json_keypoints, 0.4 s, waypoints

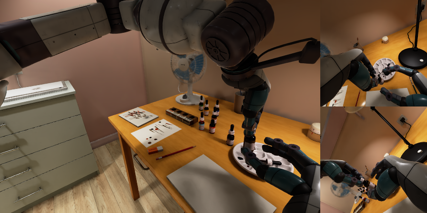R 667 -146 141, 35 94 -1, 94 -35 0, 47, tips 21 24 153, 34 91 155, 9 91 154. L 678 -109 190, -1 -7 -100, -97 -26 3, 5, tips 22 -38 153, 25 -72 154, 9 -56 78. Base. Camera 306 -256 410, 50 77 -40, 82 -57 -7
{"right": {"points": [625.5, -258.4, 142.6, 635.7, -134.3, 141.3, 698.4, -157.4, 141.5], "thumb": [21.3, 24.1, 153.1], "index": [33.8, 91.3, 154.7], "middle": [9.4, 91.3, 154.1]}, "left": {"points": [679.6, -100.2, 309.8, 665.9, -112.1, 190.5, 690.4, -105.6, 189.7], "thumb": [22.0, -38.3, 152.6], "index": [24.6, -72.4, 154.5], "middle": [8.6, -55.5, 78.2]}, "base": [0.0, 0.0, 0.000]}

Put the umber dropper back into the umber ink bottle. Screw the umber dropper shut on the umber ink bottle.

{"right": {"points": [633.2, -236.8, 141.8, 648.5, -114.5, 140.4, 701.1, -133.9, 140.7], "thumb": [21.3, 29.1, 153.1], "index": [33.8, 84.5, 154.7], "middle": [9.4, 86.1, 154.1]}, "left": {"points": [679.7, -99.9, 309.9, 668.6, -111.3, 190.6, 688.0, -106.1, 189.9], "thumb": [24.3, -55.3, 147.6], "index": [27.0, -56.7, 148.6], "middle": [8.6, -55.6, 78.1]}, "base": [0.1, 0.1, 0.000]}
